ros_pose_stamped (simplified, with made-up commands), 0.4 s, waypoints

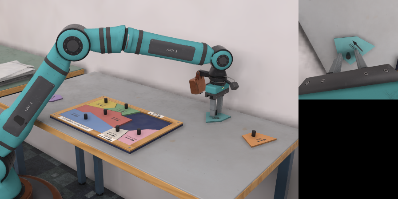R 578 -738 21, 0 0 -100, -98 19 0, 38. Camera -720 -1169 586, 81 46 -36, 50 -87 0
pose: {position: {x: 0.5784, y: -0.7384, z: 0.0212}, orientation: {x: -0.637, y: 0.771, z: 0.001, w: 0.001}}
gripper: {position: 0.0376}

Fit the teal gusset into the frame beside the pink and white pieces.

pose: {position: {x: 0.5784, y: -0.7385, z: 0.0210}, orientation: {x: -0.641, y: 0.768, z: -0.001, w: 0.002}}
gripper: {position: 0.0000}
